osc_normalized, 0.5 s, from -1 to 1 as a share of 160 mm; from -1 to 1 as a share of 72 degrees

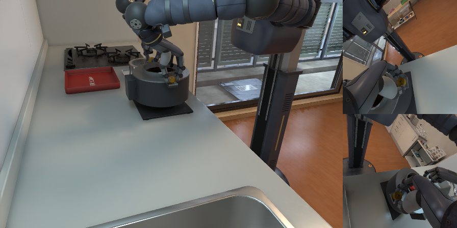R 523 -19 158, 0 0 -100, -63 78 0, 17, tips 15 31 124, 24 65 125, 6 62 124, -10 42 56, -22 41 51. L 520 217 158, 0 0 -100, 94 33 0, 17, tips 15 -31 124, 24 -64 125, 5 -63 124, -10 -42 57, -22 -41 51. Base. Camera 785 979 454, -29 -83 -47, -95 32 2

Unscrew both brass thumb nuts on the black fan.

[-0.001, 0.000, 0.001, -0.005, -0.004, 0.756, 0.91, -0.013, -0.110, 0.056, 0.004, 0.047, 0.019, 0.002, 0.056, 0.022, 0.004, 0.008, -0.008, -0.003, 0.009, -0.001, 0.003, 0.004, 0.001, -0.002, 0.001, 0.752, 0.92, -0.016, 0.085, 0.051, 0.004, -0.047, 0.020, 0.002, -0.046, 0.021, 0.004, -0.008, -0.008, 0.000, 0.000, 0.000, 0.000, 0.000, 0.000]
